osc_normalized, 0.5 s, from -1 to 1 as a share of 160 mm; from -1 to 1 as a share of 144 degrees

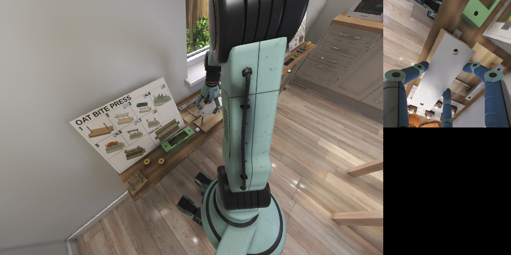R 254 -317 124, 0 0 -100, 98 -20 0, 72, tips 0 -48 147, 36 21 146, -36 21 146. Base. Camera 26 151 628, 35 -48 -81, -81 -59 0

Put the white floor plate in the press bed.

[0.012, 0.004, -0.072, -0.001, 0.001, 0.000, 0.21, 0.000, 0.000, 0.000, 0.000, 0.000, 0.000, 0.000, 0.000, 0.000, 0.000, 0.000, 0.000]
